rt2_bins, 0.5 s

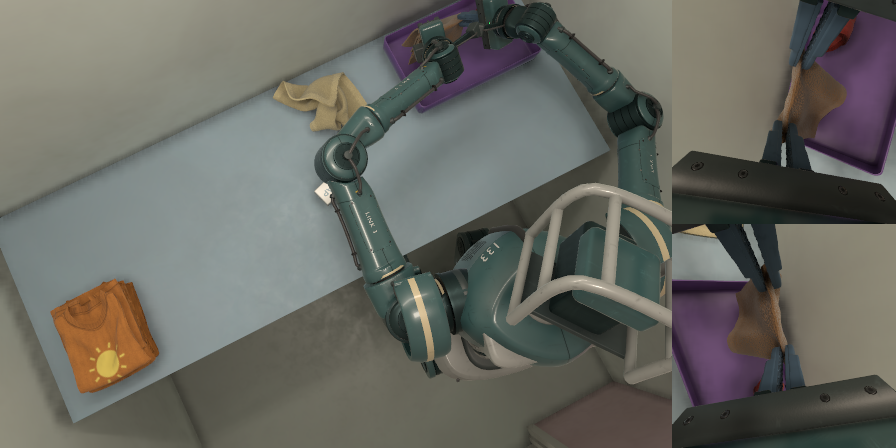R 660 -107 984, 58 34 -74, 74 16 65, 6. L 642 -12 984, 66 -16 -73, -75 -16 -65, 8. Base. Camera 129 351 2061, 13 -4 -99, -25 -97 0

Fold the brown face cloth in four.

0 95 123 146 118 177 127 242 94 123 147 117 177 127 243 128 128 128
